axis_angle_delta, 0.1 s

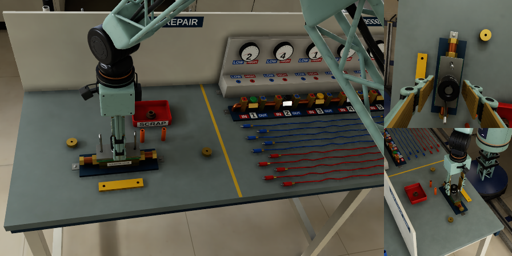R 701 535 92, 0 0 -100, 100 -1 0, 67. Camera 5 567 876, 66 -23 -71, -21 -97 12

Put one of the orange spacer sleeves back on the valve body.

position: 0.1 -0.1 4.6; rotation: -0.56 0.83 -0.05 0.1; gripper: 3.0
